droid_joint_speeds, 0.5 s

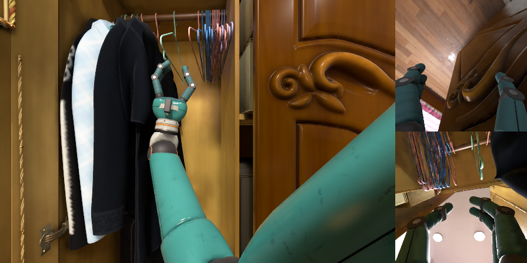R joints 56 -6 29 93 -9 59 -116, 517 -285 116, 2 -18 98, 61 78 13, 30, tips 0 -24 145, 12 23 146, -12 23 146. L joints 156 68 -109 78 -53 103 -53, 499 242 119, 0 0 -100, 0 -100 0, 126, tips 0 75 145, 12 -74 147, -12 -74 147. Torso joints 420. Head -41 0. Camera 169 -59 -56, 75 -66 0, -66 -75 0

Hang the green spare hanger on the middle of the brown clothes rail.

done
